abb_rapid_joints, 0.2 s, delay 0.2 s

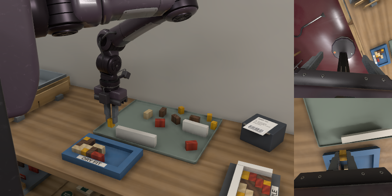R joints 69 98 -101 119 -60 -13 -11, 280 -429 956, 0 0 -100, -88 -47 0, 19. L joints 161 11 -133 120 -34 49 -163, 373 42 1257, 0 0 -100, 0 -100 0, 110. Torso joints 877. Base. Camera -606 -36 1470, 78 -48 -41, -52 -86 1
T_ROB_R: MoveAbsJ [69.2,98.0,-101.2,118.9,-60.2,-12.5,-10.6], vmax, fine, tool0;
T_ROB_R: g_MoveTo 19.3;
T_ROB_L: MoveAbsJ [161.1,11.3,-132.9,120.2,-34.0,49.4,-162.8], vmax, fine, tool0;
T_ROB_L: g_MoveTo 110.0;
Set_torso [876.6];
Set_base [0.0,0.0,0.0];

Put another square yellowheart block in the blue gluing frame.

T_ROB_R: MoveAbsJ [64.5,96.9,-104.3,128.8,-55.4,-21.3,-6.1], vmax, fine, tool0;
T_ROB_R: g_MoveTo 15.5;
T_ROB_L: MoveAbsJ [161.1,11.2,-132.8,120.1,-34.0,49.4,-162.8], vmax, fine, tool0;
